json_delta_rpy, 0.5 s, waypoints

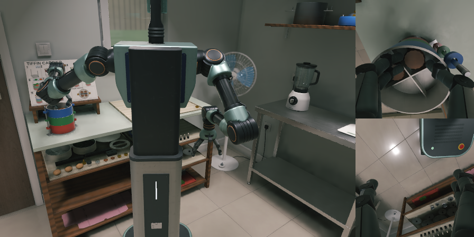R 162 -267 794, 0 0 -100, 0 100 0, 126, tips 0 -75 146, 12 74 147, -12 74 147. L 481 591 948, 5 7 -100, 25 -97 -5, 38, tips 0 28 145, 12 -27 147, -12 -27 146. Base. Camera -979 -14 1465, 92 -7 -38, -7 -100 3

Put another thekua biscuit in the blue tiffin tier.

{"right": {"position": {"x": -0.2, "y": 0.0, "z": 0.0}, "index": {"index_x": 0.0, "index_y": -0.1, "index_z": 0.0}, "middle": {"middle_x": 0.0, "middle_y": -0.1, "middle_z": 0.0}}, "left": {"position": {"x": 7.5, "y": -2.1, "z": 73.2}, "rotation": {"roll": -0.1, "pitch": 0.6, "yaw": -4.0}, "grip": 0.32, "thumb": {"thumb_x": 0.0, "thumb_y": 0.9, "thumb_z": 0.0}, "index": {"index_x": 0.0, "index_y": -0.3, "index_z": 0.0}, "middle": {"middle_x": 0.0, "middle_y": -0.4, "middle_z": -0.1}}}
